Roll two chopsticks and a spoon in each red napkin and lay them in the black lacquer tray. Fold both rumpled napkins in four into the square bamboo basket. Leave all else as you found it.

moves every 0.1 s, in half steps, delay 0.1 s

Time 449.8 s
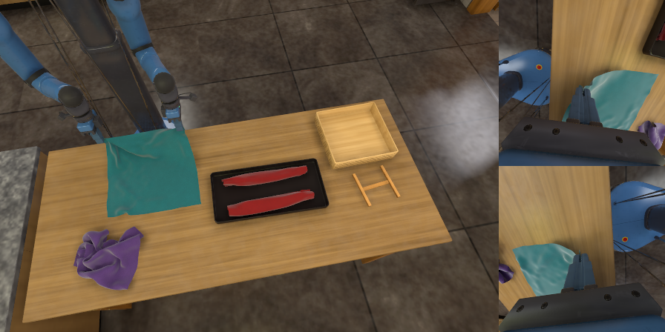C563 R337751411503598481484519597002e274715467 L419751425503598481517481403002e378712504

R496528528514498502500 L494528528514500502500
R498518518510500502500 L496518518510500502500
R498508508
hold
hold
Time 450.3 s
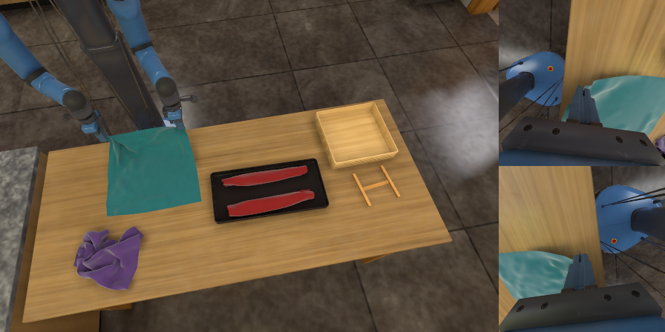C563 R336757416501599490483510598002e272715468 L418756431502599490517490402002e378711505

L500500500
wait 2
R502496492 L502496492498500500500
R504492482498498498500 L506492484
R506486466496500498500 L510486470496500500500
R510480454494500500500 L512482458496500498500
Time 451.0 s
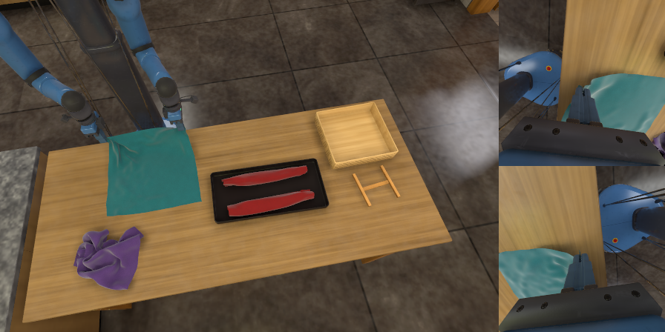C563 R336755413502599489483511598002e273715468 L419755428502599489517488402002e378712504

R511476448494500500500 L514478452494500498500
R511476446494500500500 L517478450494500500500
R513478444494500500500 L517480450494500500500
R513482444494500500500 L515484450494500500500
R513484444 L515486448
